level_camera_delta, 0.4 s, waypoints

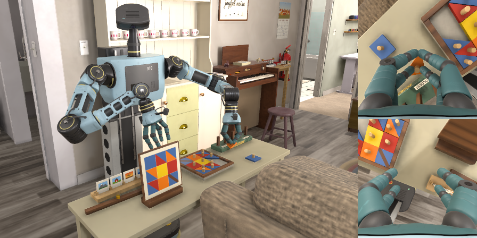R -81 473 1134, 33 93 -15, -43 0 -90, 69, tips 19 -43 131, 19 43 131, -19 43 131, -19 -43 131. L 249 542 1304, 1 95 -33, -100 0 -4, 0, tips 19 8 130, 19 -5 131, -19 -13 131, -19 12 131. Base. Camera 1407, 0 31 95, 100 0 0

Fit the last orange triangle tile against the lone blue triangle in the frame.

R500500500500500500501i500500500m500501500r500500500 L488499486500460500500t500498500i500503499m500503499r500497499 B500500500
